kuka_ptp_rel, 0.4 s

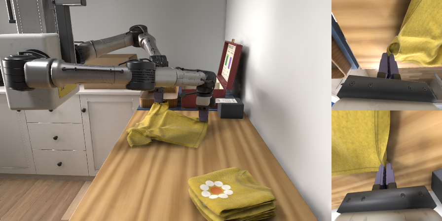R joints 87 -2 -102 43 97 -80 -118, 664 9 45, 0 0 -100, 31 95 0, 4. L joints 108 33 -117 113 98 -69 57, 465 127 100, 0 0 -100, -32 -95 0, 3. Torso joints 338. Base. Camera 496 -1065 427, 0 95 -31, 100 -1 -1

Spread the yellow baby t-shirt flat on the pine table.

R: PTP_REL {A1 -0.51, A2 -1.30, A3 0.12, A4 -2.15, A5 -0.13, A6 0.00, A7 -0.80}
R: GRIP(0.0)
L: PTP_REL {A1 -0.53, A2 0.87, A3 -0.42, A4 -0.31, A5 -0.65, A6 0.22, A7 -0.99}
L: GRIP(0.0)
